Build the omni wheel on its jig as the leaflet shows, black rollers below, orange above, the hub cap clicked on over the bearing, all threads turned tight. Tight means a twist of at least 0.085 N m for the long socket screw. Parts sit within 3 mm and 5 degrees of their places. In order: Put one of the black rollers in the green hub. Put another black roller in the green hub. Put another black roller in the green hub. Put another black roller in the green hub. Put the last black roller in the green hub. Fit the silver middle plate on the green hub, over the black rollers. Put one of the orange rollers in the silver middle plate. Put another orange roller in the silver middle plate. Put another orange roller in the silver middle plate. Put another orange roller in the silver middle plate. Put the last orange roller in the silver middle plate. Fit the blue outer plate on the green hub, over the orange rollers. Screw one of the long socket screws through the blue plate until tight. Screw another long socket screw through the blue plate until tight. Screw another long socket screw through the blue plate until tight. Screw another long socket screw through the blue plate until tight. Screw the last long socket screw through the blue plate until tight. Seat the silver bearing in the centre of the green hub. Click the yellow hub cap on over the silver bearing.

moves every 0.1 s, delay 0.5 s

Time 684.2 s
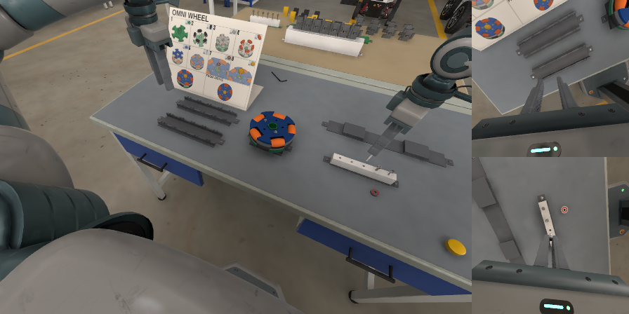C553 R595606335499600500427500432008e644535264 L444588385500600500572500430035e375536338

R444488532501434500500
R444491532501433500500
R443493532500433500500
R444495532501433500500
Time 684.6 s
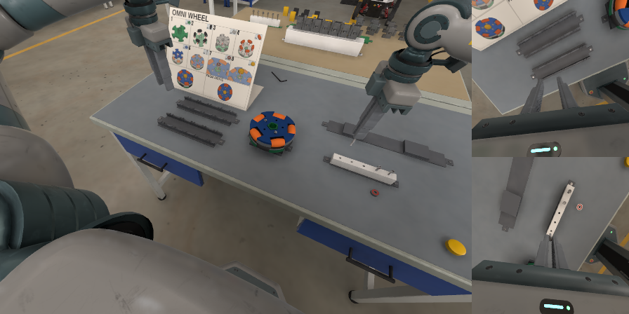C553 R581598343500600499489499401008e636532275 L444588385500600500572500430035e375536338

R444498532501433500500
R448503530501433500500
R453507527501435500500
R462512521501441500500
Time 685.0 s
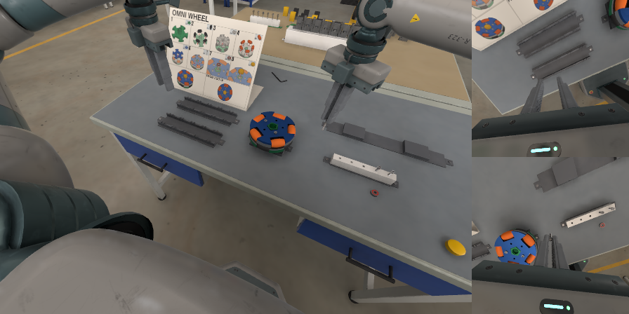C553 R562594355500600500563500422008e620532289 L444588385500600500572500430035e375536338

R472514515501451500500
R484513509501466500500
R492509504501481500500
R498505501501492500500
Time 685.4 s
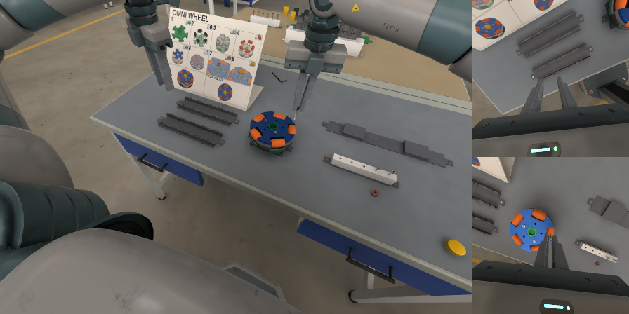C553 R543594366500600499600500490008e602534301 L445588385500600500572500430035e375536338

hold
hold
hold
R500499498500493500500
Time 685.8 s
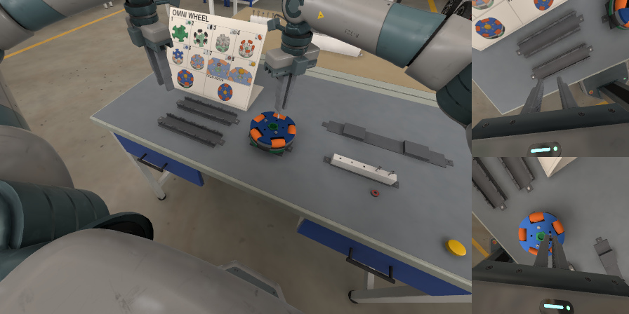C553 R534599371500600500590500543008e590538307 L445588385500600500572500430035e376536338

R500500498500487500500
R500501498500488500500
R500502498
R500503498
R500505499
